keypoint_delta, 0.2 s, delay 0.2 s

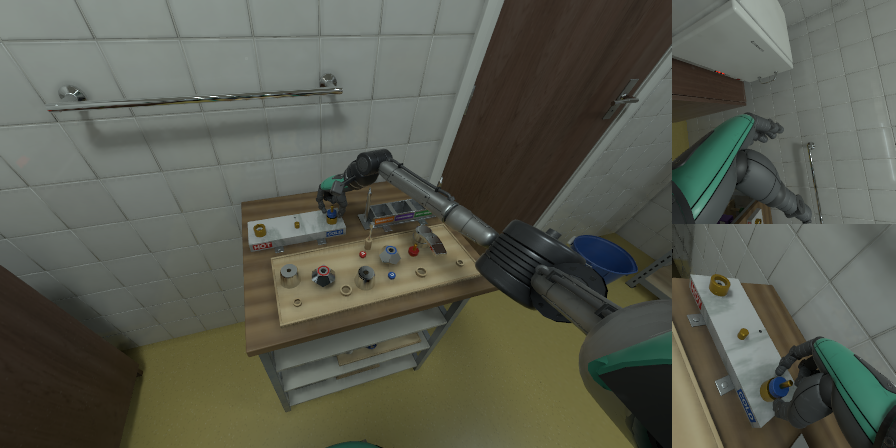R 2 482 559, 0 100 1, -75 -1 66, 16, tips 9 25 124, 24 68 125, 7 45 70, -10 42 62, -22 41 56. L -509 109 -19, 25 -17 95, 86 -41 -30, 96, tips 15 12 123, 21 -106 124, 4 -106 125, -13 -107 122, -28 -104 102. Base. Head -16 38. Camera 549, 2 69 72, 100 -3 0

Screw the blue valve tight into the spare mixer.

R500500500488500511513500490t500518499i502481497m500500499r500500500l500500500 L500500500 B500500500 E500500
